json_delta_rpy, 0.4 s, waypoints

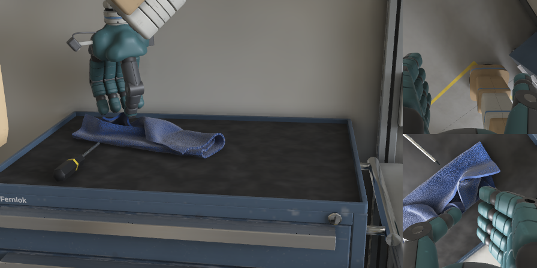R 533 -590 69, -1 -1 -100, 100 -10 -1, 29, tips 0 -29 180, 43 26 184, 14 26 184, -14 26 184, -43 26 184. L 653 241 98, 0 0 -100, 0 -100 0, 156, tips 0 97 180, 43 -93 183, 14 -93 183, -14 -93 183, -43 -93 183. Camera -586 -41 407, 79 -53 -32, -56 -82 -3

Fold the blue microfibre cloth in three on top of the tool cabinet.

{"right": {"position": {"x": -0.8, "y": 0.3, "z": -12.8}, "rotation": {"roll": 0.0, "pitch": -0.2, "yaw": 0.8}, "thumb": {"thumb_x": 0.0, "thumb_y": 0.0, "thumb_z": 0.8}, "index": {"index_x": 0.0, "index_y": -0.4, "index_z": 0.1}, "middle": {"middle_x": 0.0, "middle_y": -0.4, "middle_z": 0.1}, "ring": {"ring_x": 0.0, "ring_y": -0.4, "ring_z": 0.1}, "little": {"little_x": 0.0, "little_y": -0.4, "little_z": 0.1}}, "left": {"position": {"x": -0.2, "y": -0.2, "z": 0.1}}}
